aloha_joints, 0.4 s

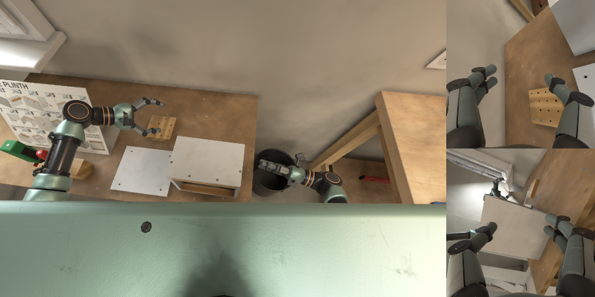R joints -17 19 81 116 -74 42, 358 -150 113, 33 94 -5, 33 -16 -93, 80, tips 0 -49 146, 12 48 147, -12 48 146. L joints 1 35 95 87 -70 -37, 507 246 200, 36 -76 -55, -67 20 -71, 80, tips 0 49 145, 12 -47 147, -12 -48 147. Torso joints 794. Base. Camera 113 1 774, 42 0 -91, 1 -100 0
[0.021, 0.615, 1.666, 1.521, -1.222, -0.648, 0.63, 0.000, 0.049, 0.145, 0.012, -0.047, 0.147, -0.012, -0.048, 0.147, -0.305, 0.339, 1.416, 2.016, -1.297, 0.736, 0.63, 0.000, -0.049, 0.146, 0.012, 0.048, 0.147, -0.012, 0.048, 0.146, 0.794, 0.000, 0.000, 0.000]

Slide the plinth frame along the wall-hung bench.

[-0.263, 0.615, 1.653, 1.906, -0.991, -1.242, 0.64, 0.000, 0.050, 0.145, 0.012, -0.048, 0.147, -0.012, -0.048, 0.147, -0.358, 0.290, 1.461, 1.995, -1.273, 0.831, 0.63, 0.000, -0.049, 0.146, 0.012, 0.048, 0.147, -0.012, 0.048, 0.146, 0.794, 0.000, 0.000, 0.000]
